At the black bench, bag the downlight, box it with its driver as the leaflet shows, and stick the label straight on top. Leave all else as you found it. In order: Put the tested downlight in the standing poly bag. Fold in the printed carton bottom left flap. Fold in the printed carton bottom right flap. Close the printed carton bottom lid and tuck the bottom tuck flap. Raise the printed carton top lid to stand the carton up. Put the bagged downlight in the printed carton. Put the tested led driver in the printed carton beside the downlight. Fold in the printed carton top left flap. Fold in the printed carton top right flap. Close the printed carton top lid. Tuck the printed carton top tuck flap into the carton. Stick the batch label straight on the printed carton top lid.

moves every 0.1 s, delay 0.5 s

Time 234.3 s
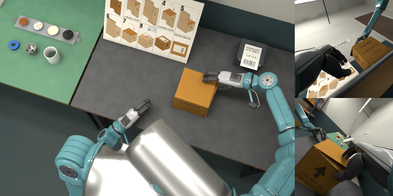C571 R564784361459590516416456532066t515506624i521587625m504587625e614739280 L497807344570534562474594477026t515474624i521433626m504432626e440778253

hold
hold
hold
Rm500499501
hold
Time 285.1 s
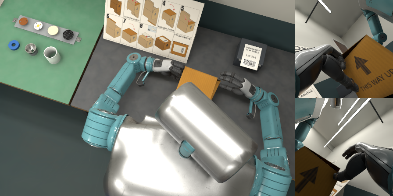C571 R572780362410519539482402507066t516506624i521587625m504587625e611771281 L535791375590538478463592509036t515517621i520469593m506463595e455773331

Lm503501493
Lm503497499
Rt502505501 Lm502494505
Lm501494509
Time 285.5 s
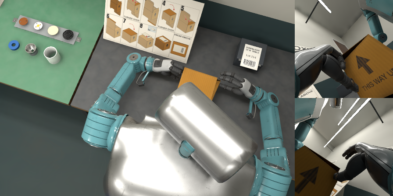C571 R572780363410519539482402507066t515506624i521587625m504587625e611771281 L535791375590538478463592509033t515517621i520469593m504469590e455773331

Lm500494511
R495500501e492504502 L504501498m499494510
R493500502e489505503 L506501497m498494510
R492500502e489504503 L507502497
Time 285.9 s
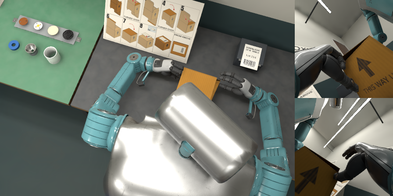C571 R572780362410519539483402507066t515506624i521587625m504587625e611771281 L535790375590538478463592509033t515517621i520469593m506469584e455773331

R490501502e489503504 L509503496m498499503
R489501503e489503505 L510503496m498503496
R487501503 L511503495m498506490
R487501504 L512505494m500506489
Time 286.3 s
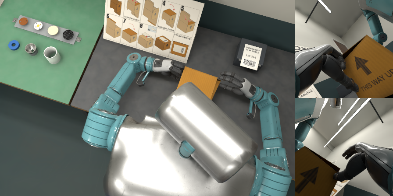C571 R572780363410519539482402508066t515506625i521587625m504587625e610772281 L535790375590538478463593509035t515517621i520469593m506464595e455773331

Rt504506500 L512506494m502505490
Lm503500495
Lm503494503
Lm502494507
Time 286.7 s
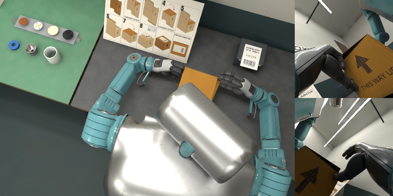C571 R572780363410521539481402508067t514506624i521587625m504587625e608772281 L536790375591537479464593508034t515517621i520469593m504467593e455773331

Rt505507501 Li499499499m501495510
Lm499495511
Rt506507501 Li500500499m497494511
Li500501500m497494511
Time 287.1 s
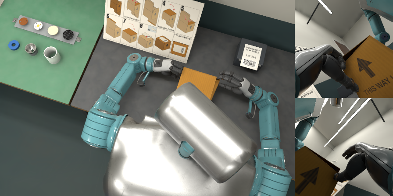C571 R571780363410521539481402508067t514506624i521587625m504587625e608772281 L536790375591537479464593508031t515517621i520469593m507471582e455773331

R488502502 Lm497493509
Rt506508501 Lm498493506
Lm499493501
Rt507508501 Lm500495499
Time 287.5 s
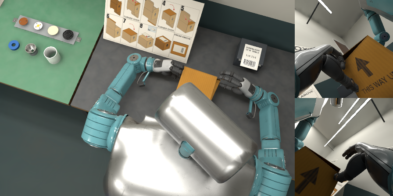C571 R572780363411521539480402508067t514505624i521587625m504587625e609772281 L536790375591537479464593508033t515517621i519468593m507469590e455773331

Lm501498497
Rt507509501 Lm502501495
Lm503504494
Rt508509501 Lm503505495
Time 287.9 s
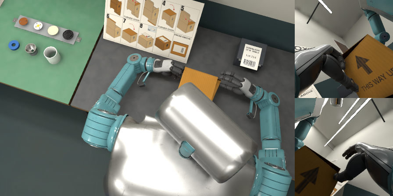C571 R572780363411522540480402508067t514505624i521587625m504587625e609772280 L536790375591536479464593508035t515517621i519469593m504464596e455773331

Lm502505499
Lm499502503
Lm497497508
Rt508508501 Lm497494511
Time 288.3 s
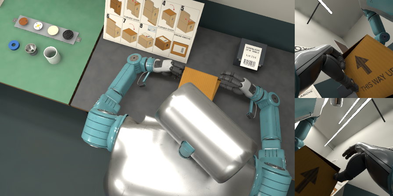C571 R572780363411522539480402508066t514506624i521587625m504587625e609772280 L536790375591536479465593508034t515517621i519469593m506466588e455773331

Li501499500m497494509
Lm498493506
Rt508509501 Lm498493502
Lm499493501
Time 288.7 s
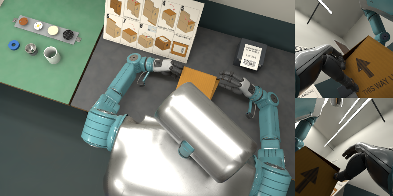C571 R572780363411521539480402508066t514506624i521587625m504587625e608772281 L536790375591536479465593508031t515517621i519469593m507472587e455773331

Li499500500m501493501
Rt508509500 Lm502493501
Lm502495502
Lm502497504
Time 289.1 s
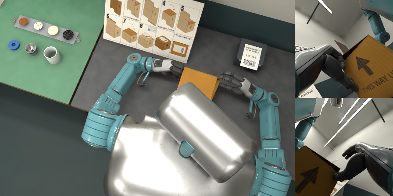C571 R572780363411521540480402508066t515506625i521587625m504587625e609772281 L536790375591536479464593508033t515517621i520469593m504468592e455773331

Lm501501504
Rt509509500 Lm501504501
Lm498507499
Lm498507498
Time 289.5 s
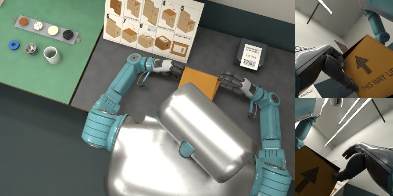C571 R572780363411522540480402508066t515506625i521587625m504587625e609772280 L536790375591536479465593508036t515517621i519468593m506463590e456773331

Lm498505498
Lm497498500
Li501500500m498493502
Lm498493502
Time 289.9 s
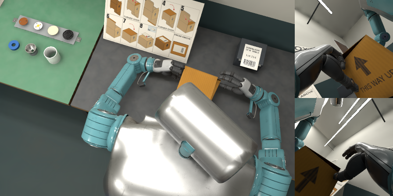C571 R572780363411522540480402508066t515506624i521587625m504587625e609772281 L536790375591536479465593508034t515517621i519469593m507468592e455773331

Lm500493502
Rt507509501 Lm502493502
Lm502493504
Lm502494507
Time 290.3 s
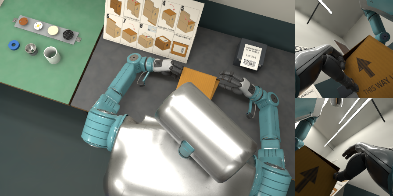C571 R572780363411521539480402508066t516506624i521587625m504587625e608772281 L536790375591536479464593508031t515517621i519469593m504473587e455773331

Lm501494510
Lm500494510
Lm499494510
Lm498496508
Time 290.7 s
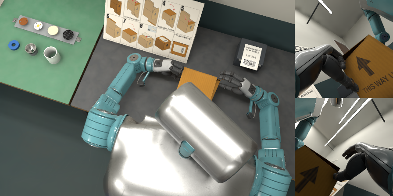C571 R572780363411521540480402508066t516506624i521587625m504587625e609772281 L536790375591536479464593508034t515517621i520469593m505467586e455773331

Lm498499504
Rt506510500 Lm498503497
Lm498505490
Lm498506489
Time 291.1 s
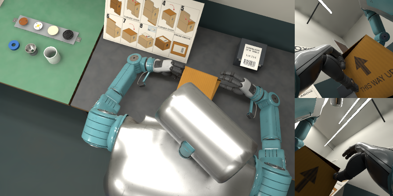C571 R572780363411522540480402508066t516506625i521587625m504587625e609772280 L536790375591536479465593508035t515517621i520469593m507464595e455774331

Rt506509500 Lm500504490
Lm502500495
Lm503494503
Li499500500m503494506
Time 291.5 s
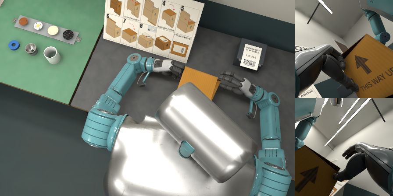C571 R572780363411522539480402508066t516506624i521587625m504587625e609772280 L536790375591536479465593508034t515517621i520469593m504467593e455773331

Lm502495510
Lm500495511
Lm498494511
Rt506509501 Lm497494511
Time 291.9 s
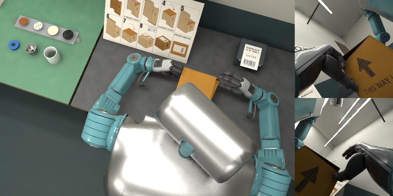C571 R572780363411521539480402508066t515506624i521587625m504587625e608772281 L536790375591536479465593508032t515517621i520469592m506471582e455773331

Lm497493509
Lm498493506
Lm498493502
Rt505510501 Lm499495500
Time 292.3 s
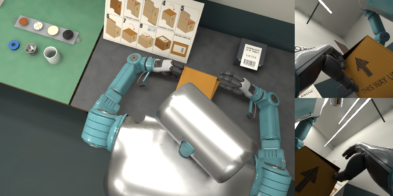C571 R572780363411521539480402508066t516506624i521587625m504587625e609772280 L536790375591537479464593508033t515517621i519469593m508469590e455773331

Lm500498497
Lm502501494
Lm502504493
Lm503505493
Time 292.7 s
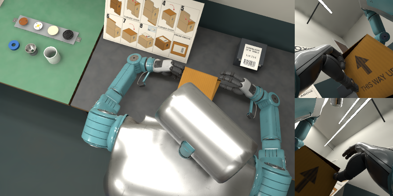C571 R572780363411522540480402508066t516506624i521587625m504587625e609772280 L536790375591536479465593508035t515517621i519469593m504464596e455773331

Lm503505498
Lm502503502
Rt506509500 Lm500498508
Li501500500m497494511
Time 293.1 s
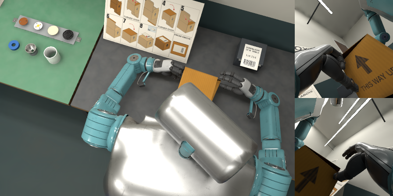C571 R572780363411522539480402508066t515506625i521587625m504587625e609772280 L536790375591536479465593508035t515517621i519469593m505466589e455773331

R487501503 L514505493m497494510
R485501504 L516505492i501500500m497494507
R482501504 L517505491m498493503
R480502505t505510500 L518506491m498493502
